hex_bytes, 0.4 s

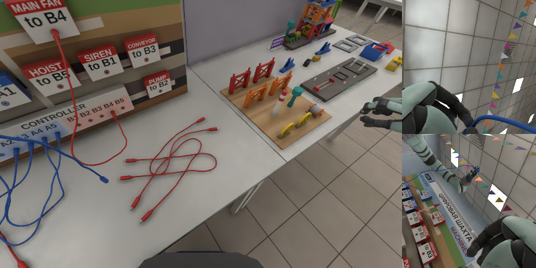R 304 244 229, -68 50 54, -62 -79 -4, 7, tips 15 26 90, 15 54 91, 5 36 62. L -175 -109 156, 89 24 -38, -12 94 32, 0, tips 14 -32 90, 16 -44 91, 5 -38 53. Base. Head 0 41. Camera 506, 0 80 60, 100 0 0

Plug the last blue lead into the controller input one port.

800800800800800800EB1800800800800800800800800800800800800800800800FEE800800800800800800800800800800800800800800
